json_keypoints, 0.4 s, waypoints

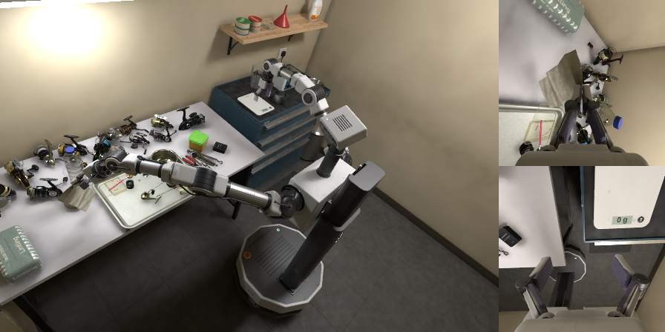R 680 -247 999, 0 0 -100, 0 -100 0, 96. L 641 844 971, 50 56 -66, 66 25 71, 2. Camera -225 1028 1940, 40 -60 -70, -69 -70 21
{"right": {"points": [680.1, -246.8, 1119.5, 679.9, -189.1, 999.3, 679.8, -305.1, 999.6]}, "left": {"points": [581.2, 777.3, 1050.6, 648.2, 847.0, 978.7, 634.0, 841.6, 963.5]}}

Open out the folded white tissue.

{"right": {"points": [679.7, -247.4, 1119.7, 679.6, -189.6, 999.6, 679.5, -305.6, 999.8]}, "left": {"points": [581.6, 777.4, 1050.8, 647.8, 846.8, 978.0, 634.4, 841.9, 963.9]}}
